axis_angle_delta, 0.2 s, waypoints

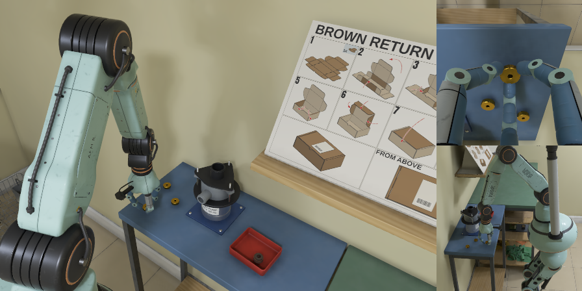R 338 159 34, 0 0 -100, 49 87 -1, 21, tips 0 -17 147, 16 10 146, -16 10 146. Base. Camera -158 -442 834, 66 46 -59, 59 -81 4

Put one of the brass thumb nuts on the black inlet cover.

position: 0.5 -0.5 4.6; rotation: 0.68 -0.18 0.71 0.5; gripper: 0.6; thumb: 0.0 0.7 -0.4; index: -0.8 -0.5 -0.4; middle: 0.9 -0.6 -0.5
base: 0.0 0.0 0.0
